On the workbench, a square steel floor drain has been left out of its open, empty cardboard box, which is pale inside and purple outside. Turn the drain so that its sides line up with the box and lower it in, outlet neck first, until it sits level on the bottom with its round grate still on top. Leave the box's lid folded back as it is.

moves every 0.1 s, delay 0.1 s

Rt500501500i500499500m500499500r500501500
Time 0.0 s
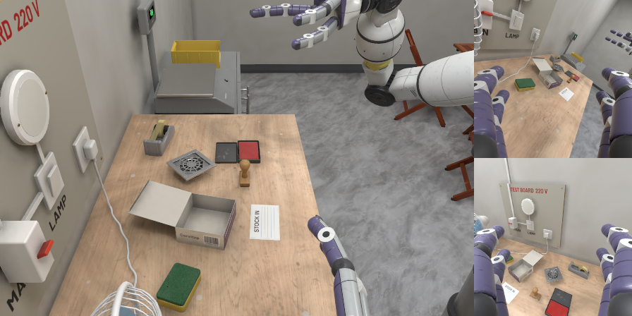C536 R527575509409507460459495591202t529383735i529616735m471616735r471384735e642667596 L514628342453515587577458549201t529617735i529383734m471383734r471617734e642684234

R495501498500500499500t500512500i500488500m500488500r500512500
R488502495501499498500
R477506491503499495500t500510500i500489500m500489500r500511500
R467512487505498493500t500506499i500490499m500490499r500510499
R460519484506497490500t500505500i500489500m500489500r500511500
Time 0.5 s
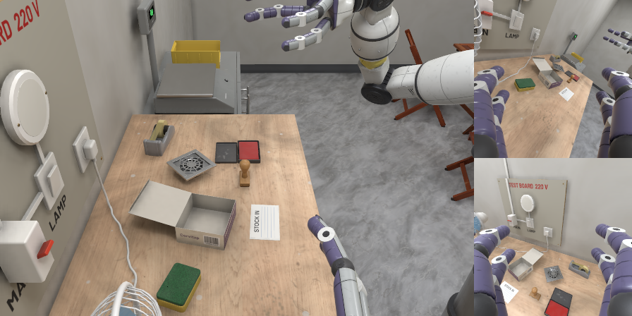C536 R518578506410514459458494590179t529397735i529601735m471601735r471399735e635663594 L514628342453515587577458549201t529617735i529383734m471383734r471617734e642684234

R457527483507497488500t500506500i500489500m500489500r500511500
R459531483507497487500t500507500i500488500m500489500r500512500
R462534484508497486500t500508500i500489500m500489500r500511500
R463535485508497485500t500508500i500489500m500489500r500511500
R463537486509497484500t500509500i500489500m500489500r500512500
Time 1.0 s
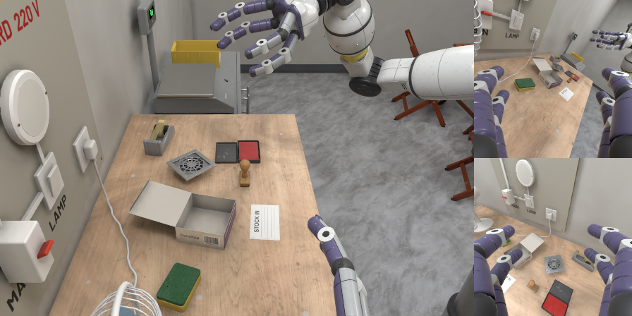C536 R497596497420541457450493586149t529408735i529584735m471584735r471416735e619651588 L514628342453516587577458549201t529617735i529383734m471383734r471617734e642684234

R465539486509497484500t500509500i500488500m500488500r500512500
R466541487510497484500t500509500i500488500m500489500r500512500
R468542487510497484500t500509500i500488500m500488500r500512500
R469542487509497485500t500510500i500488500m500488500r500512500
R470544488509497485500t500510500i500495500m500495500r500505500
